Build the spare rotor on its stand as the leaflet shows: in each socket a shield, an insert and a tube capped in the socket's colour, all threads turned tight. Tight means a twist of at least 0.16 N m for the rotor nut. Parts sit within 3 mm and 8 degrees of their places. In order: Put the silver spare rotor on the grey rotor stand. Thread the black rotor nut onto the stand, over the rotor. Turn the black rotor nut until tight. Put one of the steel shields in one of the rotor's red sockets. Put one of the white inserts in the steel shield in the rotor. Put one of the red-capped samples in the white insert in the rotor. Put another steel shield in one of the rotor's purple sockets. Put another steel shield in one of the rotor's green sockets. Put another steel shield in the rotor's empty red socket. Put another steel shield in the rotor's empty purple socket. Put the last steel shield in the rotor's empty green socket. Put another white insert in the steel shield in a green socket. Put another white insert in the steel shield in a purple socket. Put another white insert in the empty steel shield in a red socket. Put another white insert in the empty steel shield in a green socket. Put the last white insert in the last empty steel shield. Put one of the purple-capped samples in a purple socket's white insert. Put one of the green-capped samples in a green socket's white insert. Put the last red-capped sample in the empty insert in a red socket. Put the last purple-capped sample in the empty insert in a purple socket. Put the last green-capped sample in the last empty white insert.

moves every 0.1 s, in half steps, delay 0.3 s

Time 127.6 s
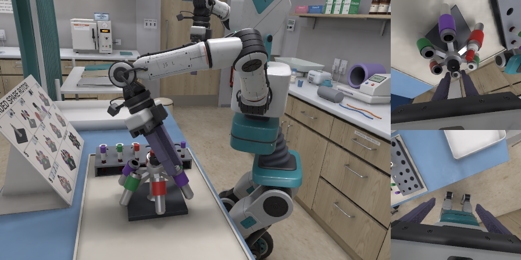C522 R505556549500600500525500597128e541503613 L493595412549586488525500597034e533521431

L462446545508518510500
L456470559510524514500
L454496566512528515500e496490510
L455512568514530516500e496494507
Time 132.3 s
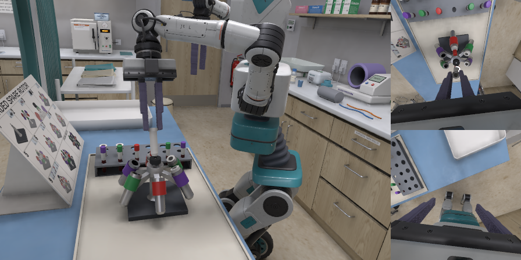C522 R505556549500600500525500597128e541503613 L480574413513588454596500528022e544516431

L502516497
hold
L500500500
hold
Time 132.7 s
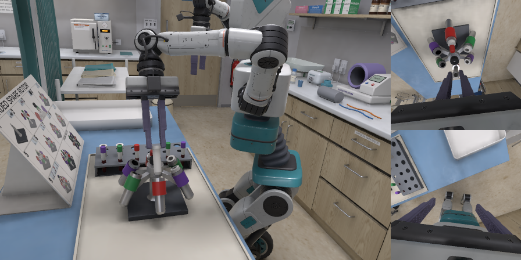C522 R505556549500600500525500597128e541503613 L481580410514587452596500527022e545518429

L501502498
L501504498
L502510494499500502500
L503516492
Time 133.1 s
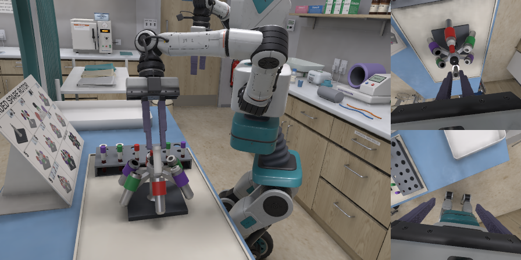C522 R505556549500600500525500597128e541503613 L481580410514587452596500527022e546518429

L504524486
L506534480
L508542476
L507544474
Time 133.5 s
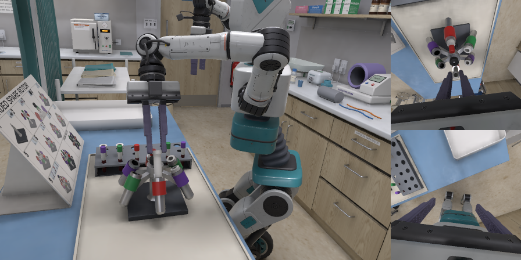C522 R505556549500600500525500597128e541503613 L481584408513587452596501527022e547520428

L507540478
L505528484
L502516489
hold
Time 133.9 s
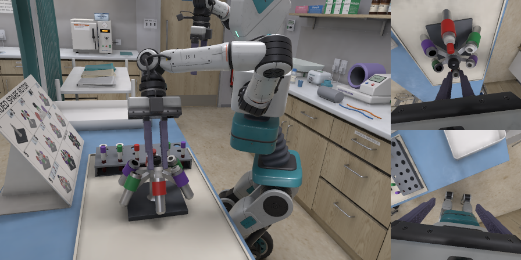C522 R505556549500600500525500597128e541503613 L483593403513587452596501527022e548523425

L500502500
hold
hold
hold
